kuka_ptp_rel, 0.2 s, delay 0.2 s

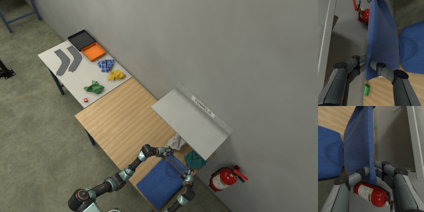R joints 45 -7 81 19 -80 -4, 745 -87 319, 65 44 -62, 69 0 72, 4, tips 0 -8 143, 12 13 146, -12 13 146. L joints 45 -6 82 20 -80 -4, 745 96 320, 66 -44 -62, -69 0 -73, 2, tips 0 6 140, 12 -14 146, -12 -13 146. Torso joints 761. Base. Camera 195 -113 1944, 41 30 -86, 72 -69 10

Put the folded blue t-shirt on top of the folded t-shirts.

R: PTP_REL {A1 -3.99, A2 -0.35, A3 4.94, A4 0.09, A5 -1.39, A6 -0.01}
R: GRIP(0.0)
L: PTP_REL {A1 -3.89, A2 -0.14, A3 4.81, A4 0.32, A5 -1.45, A6 0.16}
L: GRIP(0.0)
